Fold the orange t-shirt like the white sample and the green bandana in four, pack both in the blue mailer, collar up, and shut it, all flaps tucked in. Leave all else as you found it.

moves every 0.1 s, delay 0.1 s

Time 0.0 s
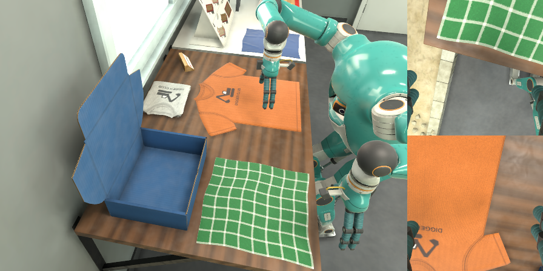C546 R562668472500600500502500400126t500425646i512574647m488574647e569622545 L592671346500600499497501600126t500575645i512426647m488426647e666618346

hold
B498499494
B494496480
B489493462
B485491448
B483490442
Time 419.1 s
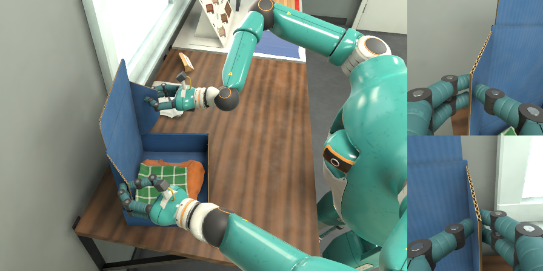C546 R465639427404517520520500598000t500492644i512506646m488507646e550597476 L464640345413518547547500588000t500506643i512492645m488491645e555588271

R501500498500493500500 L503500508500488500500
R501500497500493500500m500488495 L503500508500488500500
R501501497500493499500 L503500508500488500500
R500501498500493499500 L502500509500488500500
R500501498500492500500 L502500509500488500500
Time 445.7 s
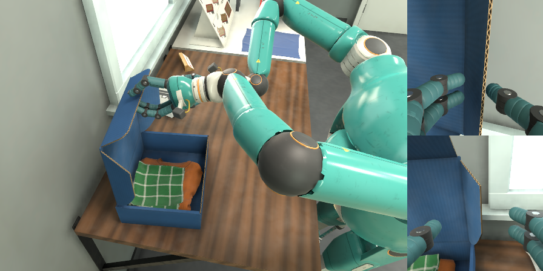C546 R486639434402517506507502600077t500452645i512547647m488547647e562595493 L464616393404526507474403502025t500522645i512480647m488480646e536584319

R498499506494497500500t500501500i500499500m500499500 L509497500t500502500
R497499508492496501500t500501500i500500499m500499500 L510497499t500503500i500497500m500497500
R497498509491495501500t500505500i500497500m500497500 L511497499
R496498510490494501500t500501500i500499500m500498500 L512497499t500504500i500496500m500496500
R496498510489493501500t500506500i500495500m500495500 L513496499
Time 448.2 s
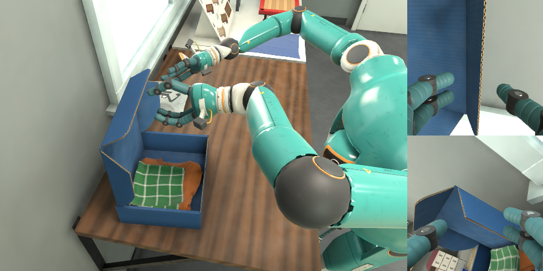C546 R478633447418507443472582550065t500459645i512540647m488540647e591625516 L478613386404522517478402504049t500534645i512468647m488468647e540581305

R497497504492496498500t500501500 L501500494i500498500m500498500
R496499505491495498500t500504500i500497500m500498500 L500500493500502500500t500501500
R495496502489494498500t500501500i500499500m500499500 L501500494500502500500t500501500i500498500
R494498501489493497500 L501501493500502501500m500499500
R493498501491492496500 L501500492500503502500t500502500m500498500
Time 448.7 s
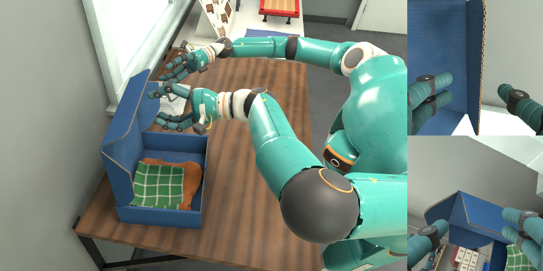C546 R476632449424501435473590534061t500461645i512539647m488539647e591645511 L478613383404521520479402504052t500535645i512466647m488466647e541581301

R492498500491492495500 L500500490501504502500i500499500
R491497499491492495500 L500501490501505501500i500498500
R489499497492492495500 L500502489501505501500
R488498497492492495500m500499500 L500502488500505501500t500501500m500499500e508502483
R488499496492491494500 L500502487500505501500e510500481
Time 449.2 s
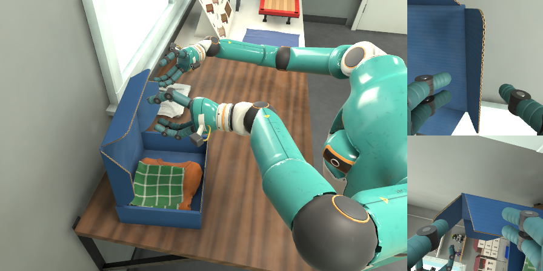C546 R471631448435496424478597513062t500460645i512539647m488539647e580653501 L478614377406518529482402505055t500536645i512464647m488465646e544583290

R487499496492491494500 L500502487501505502500t500502500i500499500m500498500
R486499495492492495500 L500503486501504502500
R486500495492492495500 L500504486500504501500i500498500
R487499495493493495500 L499501487500504501500
R488499495494494495500 L499502488501504501500t500501500m500499500
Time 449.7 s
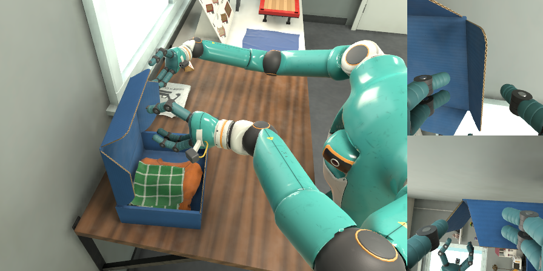C546 R465631446447490416487599497061t500460645i512539647m488538647e571651494 L478615371408516536485401506058t500538645i512463647m488463646e548585282

R490500496495495496500t500501500i500499500 L500502490501503501500
R492500496496496497500 L500501493500502501500
R494500498497497498500 L500501495500502500500
R496500499498498499500 L500501496
R498500499
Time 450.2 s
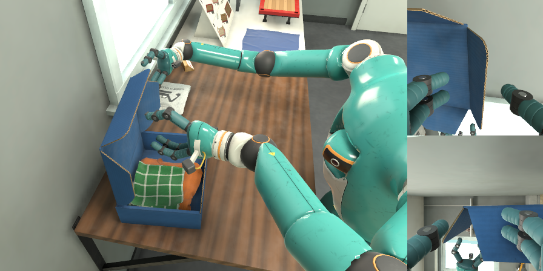C546 R460631444453486413493599488060t500461645i512538647m488538647e561647486 L478616366410514540487401505059t500539645i512462647m488463646e553587275

hold
hold
hold
hold
Le498510498
Le497518495
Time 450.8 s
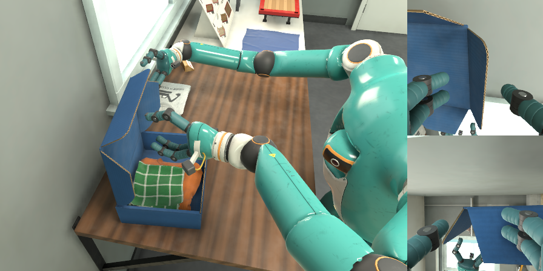C546 R460630444453486413493599488060t500461645i512538647m488538647e561647486 L478615366410514540487401505059t500539645i512462647m488463646e553587275

Le497520495
Le498519494
Le497520497
Le497520497
L500501498501502501500
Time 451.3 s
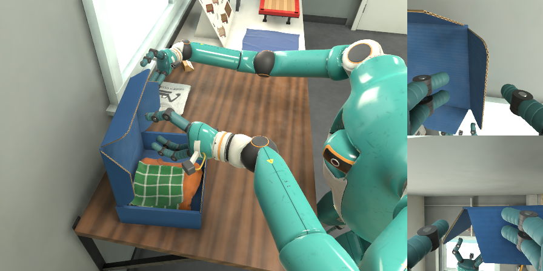C546 R460630444453486413493599488060t500461645i512538647m488538647e561647486 L478615366410514540487401506059t500539645i512462647m488463646e551597272

L499503494501504501500
L499502488501506502500
L498505483502509503500
L497506480503511503500
L496507479503512503500
